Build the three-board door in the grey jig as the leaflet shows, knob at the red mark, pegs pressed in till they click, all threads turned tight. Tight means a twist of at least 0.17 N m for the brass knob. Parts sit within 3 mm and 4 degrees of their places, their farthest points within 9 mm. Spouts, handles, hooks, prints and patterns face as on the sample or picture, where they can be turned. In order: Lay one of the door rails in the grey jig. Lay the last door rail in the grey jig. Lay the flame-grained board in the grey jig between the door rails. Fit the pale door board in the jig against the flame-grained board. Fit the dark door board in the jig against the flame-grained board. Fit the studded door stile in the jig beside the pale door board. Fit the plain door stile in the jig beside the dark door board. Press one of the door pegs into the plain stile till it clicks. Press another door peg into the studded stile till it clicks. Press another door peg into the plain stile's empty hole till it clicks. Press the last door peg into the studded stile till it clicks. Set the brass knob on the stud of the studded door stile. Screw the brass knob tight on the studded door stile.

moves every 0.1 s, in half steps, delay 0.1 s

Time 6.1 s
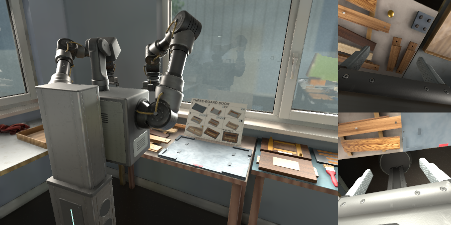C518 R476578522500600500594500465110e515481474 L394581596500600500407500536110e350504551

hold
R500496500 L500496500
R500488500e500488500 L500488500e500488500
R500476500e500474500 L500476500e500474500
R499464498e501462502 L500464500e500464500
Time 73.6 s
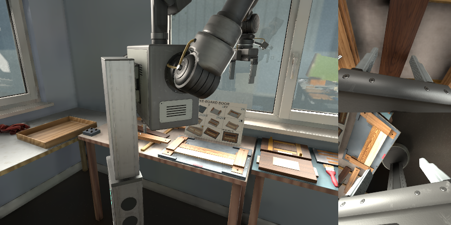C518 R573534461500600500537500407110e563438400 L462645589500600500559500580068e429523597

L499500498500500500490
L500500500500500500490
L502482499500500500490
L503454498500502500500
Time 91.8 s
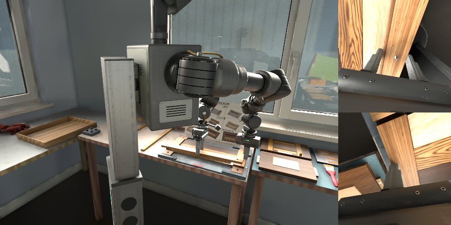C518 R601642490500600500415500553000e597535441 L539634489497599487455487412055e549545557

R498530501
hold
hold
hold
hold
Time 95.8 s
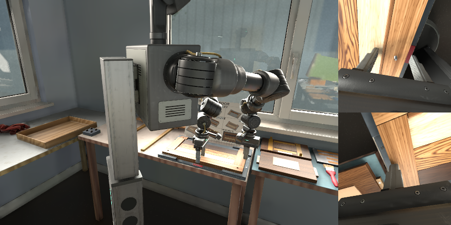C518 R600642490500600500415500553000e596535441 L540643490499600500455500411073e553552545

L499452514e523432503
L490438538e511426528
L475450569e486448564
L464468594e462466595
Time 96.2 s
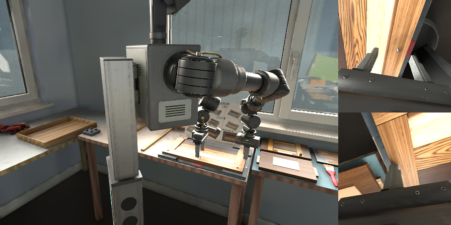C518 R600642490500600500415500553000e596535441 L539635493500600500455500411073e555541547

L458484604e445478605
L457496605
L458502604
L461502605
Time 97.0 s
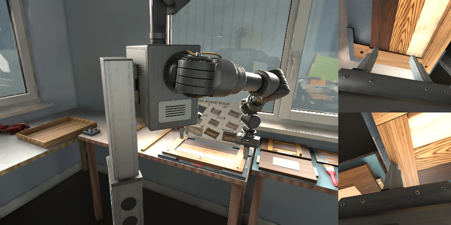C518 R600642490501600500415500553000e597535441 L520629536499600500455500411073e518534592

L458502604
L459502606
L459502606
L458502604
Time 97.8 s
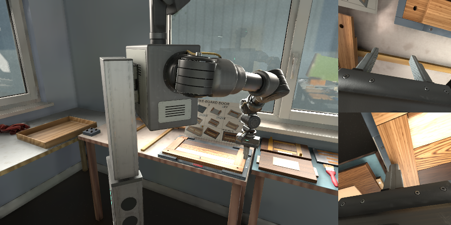C518 R600642490501600500415501553000e597535441 L501630581499600500455500411073e457527606

L458502604
L460502603
L461504605
L461508601
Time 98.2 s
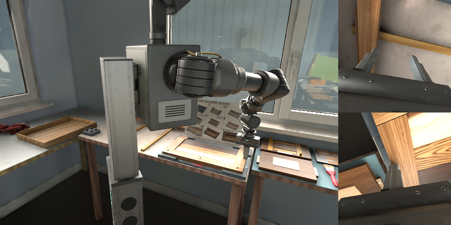C518 R600642490501600500415501553000e597535441 L491630604500600500455500411073e442525603

L462514595
L468522585
L478532566
L487530542
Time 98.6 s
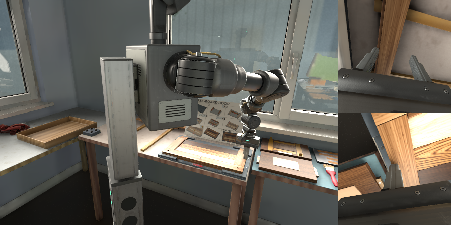C518 R600642490501600500415501553000e597535441 L483632624500600499455499411073e441525602

L498516520
hold
hold
hold
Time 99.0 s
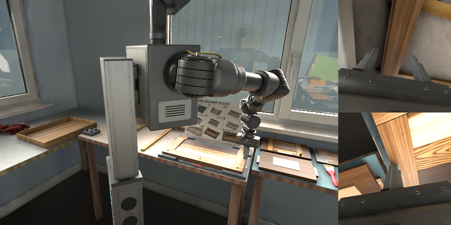C518 R600642490501600500415501553000e597535441 L480636629500600500455500411073e443526603

hold
L504504500
hold
L504504500
hold
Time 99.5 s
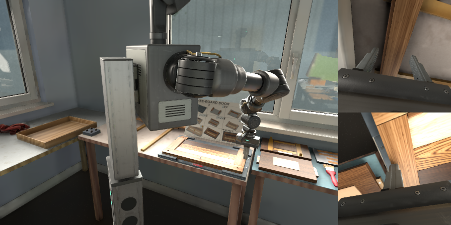C518 R600642490501600500415501553000e597535441 L480636629500600500455500411073e443526603

hold
hold
L505516504
L505530504
L505532504
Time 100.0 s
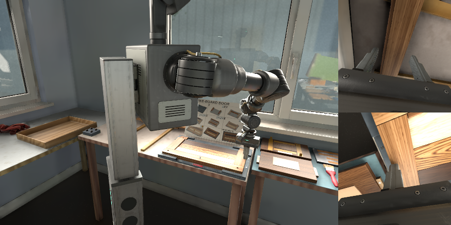C518 R600642490501600500415500553000e597535441 L480638629500600500455500411073e444526603

L505526501
hold
L503506501
hold
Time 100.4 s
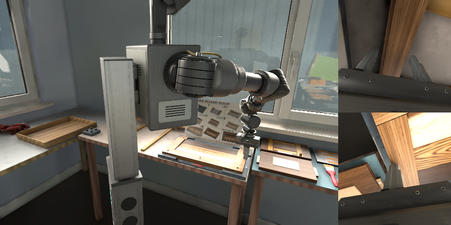C518 R600642490501600500415500553000e597535441 L481642629500600500455500411073e447528604

hold
L505502501500500500460
L505502501500500500460
L505502501500500500460
L504502502500500500460
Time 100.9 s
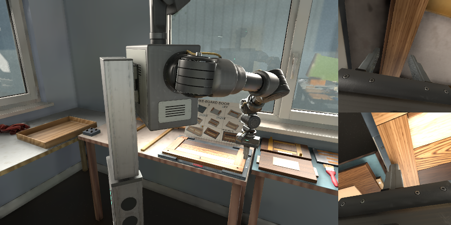C518 R600642490501600500415501553000e597535441 L481642629500600500455500411060e447528604

L504502502500500500490
L504502502498500501490
L505496501498500501490
L503470498500498500500
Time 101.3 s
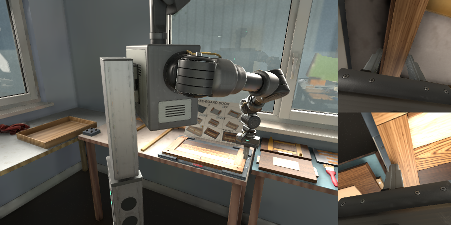C518 R600642490501600500415500553000e597535441 L480642629500600500455500411055e447528604

L497444490500494500500
L480440470500480500500
L467456447500468500500
L464478440500462500500
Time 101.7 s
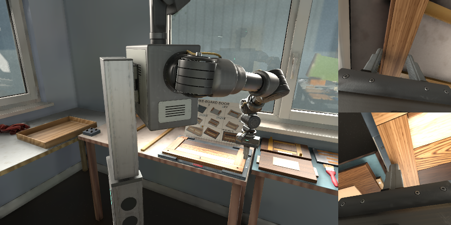C518 R600642490501600500415500553000e597535441 L477632624500600500465501406055e438524601

L469492442500462500500
L476498442500462500500
L482500441500462500500e462496478
L490502441501460497500e465500479
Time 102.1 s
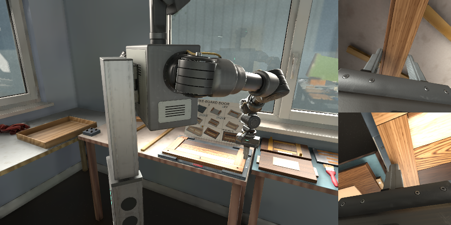C518 R600642490501600500415501553000e597535441 L470630611501600502493502400055e426521596

L495502447501460497500e473498485
L501500449499460498500e484500488
L505500449500462500500
L512500452500462500500
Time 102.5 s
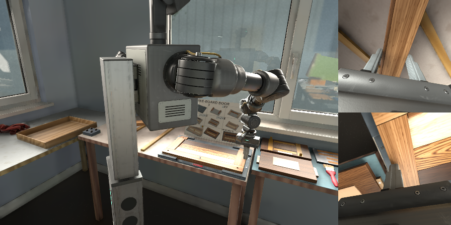C518 R600642490501600500415501553000e597535441 L468630599502600503523502403055e420521593

L517502453499462498500
L523502455499462498500
L525500456499462498500
L531500457499462498500
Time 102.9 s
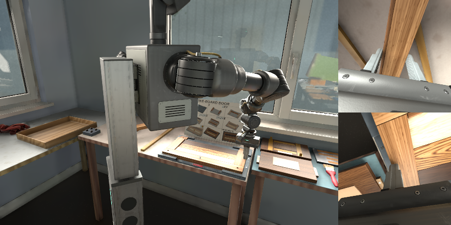C518 R600642490501600500415501553000e597535441 L470630589503600504550502413055e421521593

L534500460501460497500
L540500461501460497500
L543502462499460498500
L546502464499462498500
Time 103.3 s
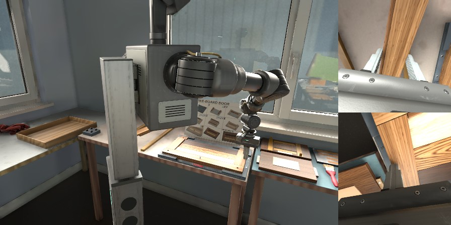C518 R600642490501600500415501553000e597535441 L477630580504600505573501432055e428523597

L551500464499462498500
L556500466498462497500
L559500466498460497500
L559500466499460498500e599518520
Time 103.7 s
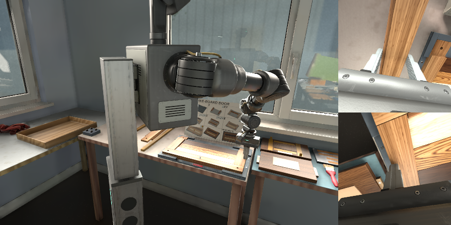C518 R600642490501600500415501553000e597535441 L487630572505600505590498456055e443526603

L562502467501460497500e609514518
L565500469501462497500e613512512
L568500470498462497500e612510503
L571502471498460497500e613508496
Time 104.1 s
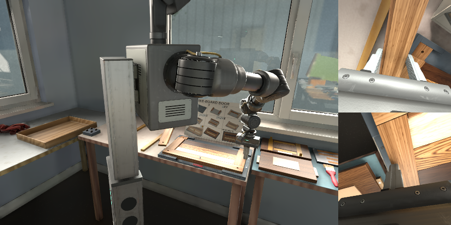C518 R600642490501600500415501553000e596535441 L500630564506600507599496484055e465530606

L572500473499460498500e608508491
L575500471498460497500e607504482
L574502472498460497500
L577500474500460496500
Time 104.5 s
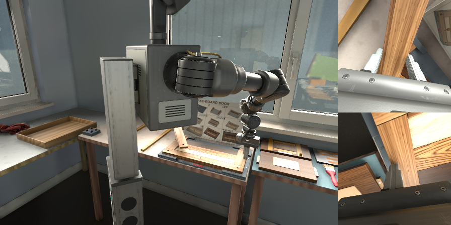C518 R600642490501600500415501553000e597535441 L514630557506600508599493514055e489531604

L579502473500460496500
L579502473498462497500
L580500475498462497500
L580500475497460495500
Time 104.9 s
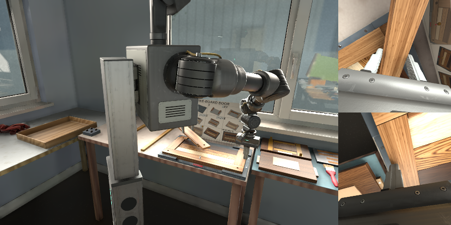C518 R600642490500600500415500553000e597535441 L530630551507599509590490542055e508532598

L580502475499460494500
L579502478499462494500
L581502477497462495500
L579502478497462495500e554496458
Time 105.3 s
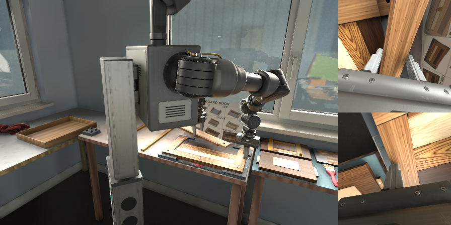C518 R600642490501600500415500553000e597535441 L546630546508599510573487567055e522532590

L577506477498462497500
L571512480498466497500
L562522483498470497500
L544530489500480496500
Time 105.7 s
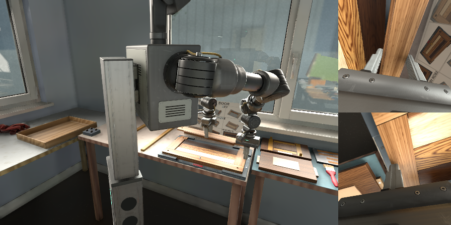C518 R600642490500600500415500553000e596535441 L561631540508599511552487584055e533532581

L527536494501488497500
L512526500
hold
hold
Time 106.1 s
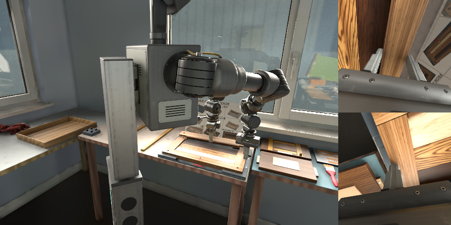C518 R600642490500600500415500553000e597535441 L566637539509599512545485588055e536537577

L504502502498500501500
hold
hold
L504516500
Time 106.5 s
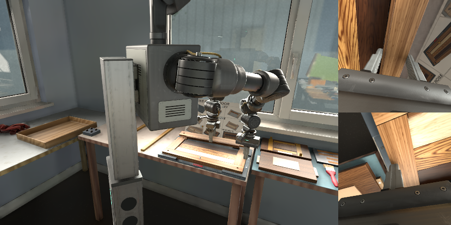C518 R600642490501600500415500553000e596535441 L566637539509599511545486588055e536537578

L503528501502498499500
L500524504
L497510506
L499506505500500504500
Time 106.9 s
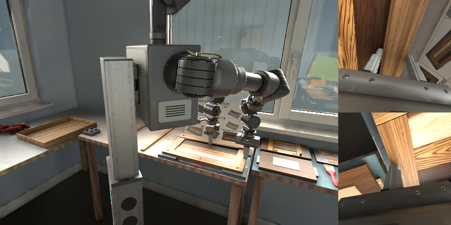C518 R600642490500600500415500553000e597535441 L565641539510599512544485589055e536540577

L502508499501500506500
L500508493501500506500
L497508486496500505500
L495508482488500507500
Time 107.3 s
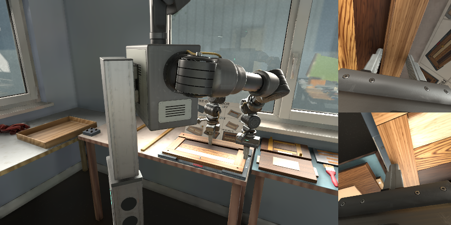C518 R600642490500600500415500553000e596535441 L565641539507599513544485588055e537540576

L496508481484500509500
L498512488483500510500
L499518489481500511500
L500524493
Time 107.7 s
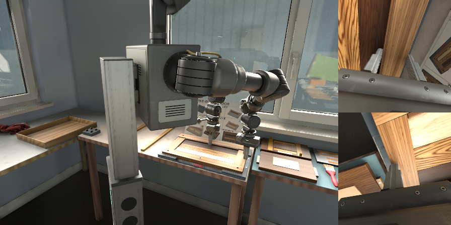C518 R600642490501600500415501553000e597535441 L565642538503600505545494589055e535541577

L502528496
L502528499e497512499
L504528502e497512499
L504530502e498516497
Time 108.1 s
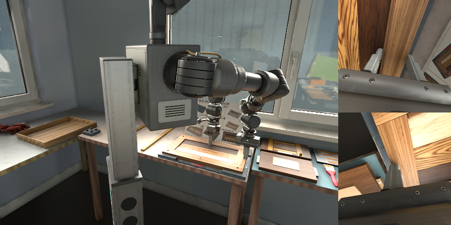C518 R600642490501600500415501553000e596535441 L565643538500600501545499589055e534542578

Le498516497
hold
hold
L503516501
L503504501
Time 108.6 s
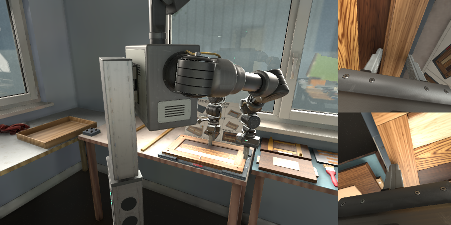C518 R600642490501600500415501553000e596536441 L565643538500600501545499589055e534542578

L503502501
hold
hold
L504502500498500501510
hold
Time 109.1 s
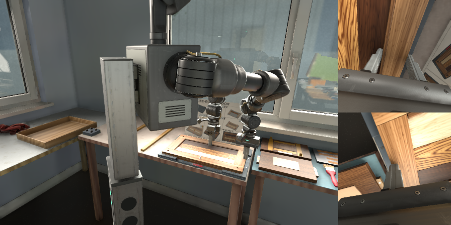C518 R600642490500600500415500553000e597535441 L565643538501600501545499589055e534542578

hold
hold
L500484504500500500500
L492452507
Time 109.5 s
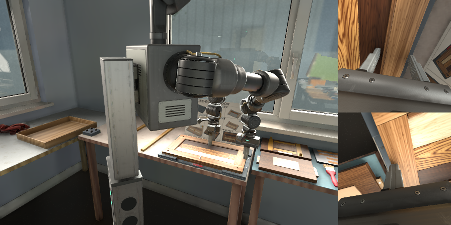C518 R600642490501600500415500553000e596535441 L565643538500600500545499589065e534541578

R500516500 L469440515
R500492500 L436450525e455460546
R500460500 L410468533e437470555
R500424500 L396482536e425482554
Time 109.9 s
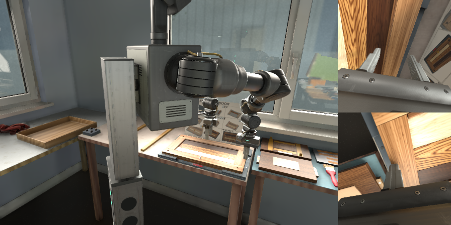C518 R600642490500600500415500553000e597535441 L557633541501600501545499589065e528534585

R497408486 L390492533
R496408465 L389498531
R499426438 L393500531
R501452414 L396502532
